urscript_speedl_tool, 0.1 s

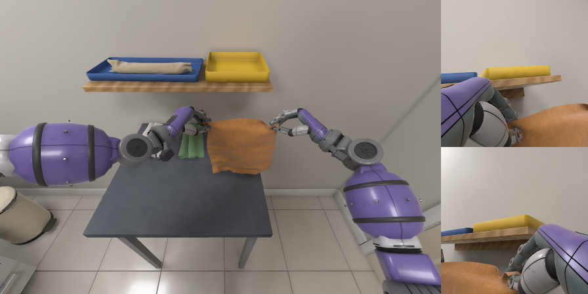R 168 323 417, -80 49 35, -7 -65 76, 0, tips 14 46 122, 22 56 125, 4 54 124, -13 51 122. L -40 324 418, 68 61 41, -13 65 -75, 0, tips 15 -45 122, 20 -56 125, 4 -54 124, -12 -51 122. Base. Head 0 45. Camera 561, 0 70 71, 100 0 0

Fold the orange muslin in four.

speedl(in_tool([0.024, 0.048, -0.022, 0.04, 0.00, 0.04]), a=5) # right
rq_move(254) # right
set_thumb([0.000, 0.000, 0.000]) # right
set_index([0.000, 0.000, 0.000]) # right
set_middle([0.000, 0.000, 0.000]) # right
set_ring([0.000, 0.000, 0.000]) # right
speedl(in_tool([0.015, -0.050, -0.028, -0.06, 0.15, -0.03]), a=5) # left
rq_move(255) # left
set_thumb([0.000, 0.000, 0.000]) # left
set_index([0.000, 0.000, 0.000]) # left
set_middle([0.000, 0.000, 0.000]) # left
set_ring([0.000, 0.000, 0.000]) # left
set_base([0.000, 0.000, 0.00])
set_head([0.00, 0.00])
